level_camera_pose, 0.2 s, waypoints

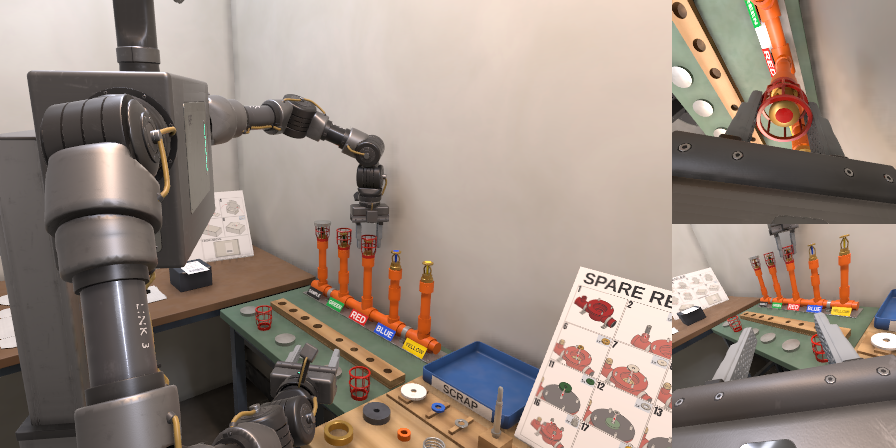R -36 483 836, 19 0 98, 98 0 -19, 66. L 102 426 1392, 0 100 0, 99 0 13, 49. Base. Camera 668, 0 25 97, 100 -1 0
R491621459519500598598500481066 L526606598500600500599500513049 B500500500

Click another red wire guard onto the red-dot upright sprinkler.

L525607598500600500599500513039
